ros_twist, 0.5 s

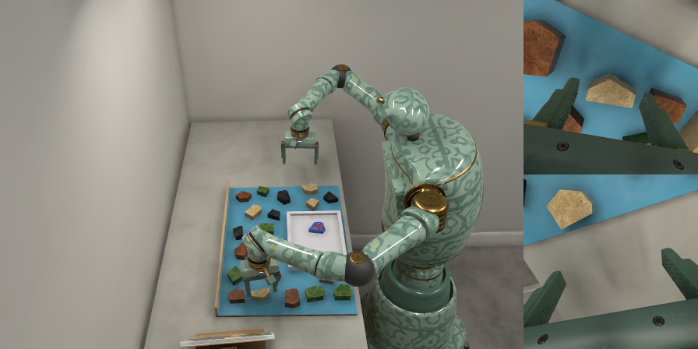R 448 -250 106, -1 0 -100, 100 -7 -1, 110. L 587 337 55, -1 0 -100, 98 18 -1, 70. Base. Camera 518 1443 1379, 4 -78 -62, -100 -2 -4

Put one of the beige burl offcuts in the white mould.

right_twist: {linear: {x: -0.001, y: -0.005, z: -0.001}, angular: {x: 0.00, y: 0.00, z: -0.02}}
right_gripper: {position: 0.110}
left_twist: {linear: {x: 0.003, y: -0.001, z: -0.009}, angular: {x: 0.00, y: 0.01, z: -0.03}}
left_gripper: {position: 0.070}
cmd_vel: {linear: {x: 0.000, y: 0.000}, angular: {z: 0.000}}
